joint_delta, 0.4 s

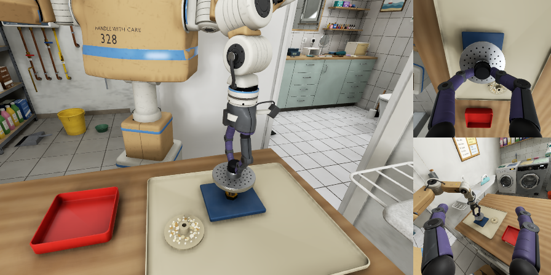R joints 89 34 -38 133 -64 -12 -127, 366 -10 508, 43 88 -21, 83 -47 -31, 126, tips 0 -74 146, 0 74 147. L joints 110 45 -129 84 -67 16 -25, 428 414 120, 0 0 -100, 89 45 0, 25, tips 0 21 145, 0 -20 146. Torso joints 541. Base. Camera 830 407 398, -87 -13 -47, -17 99 3

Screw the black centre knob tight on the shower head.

R499500500501500500500500 L502497493497504505011485t500480491i500530486
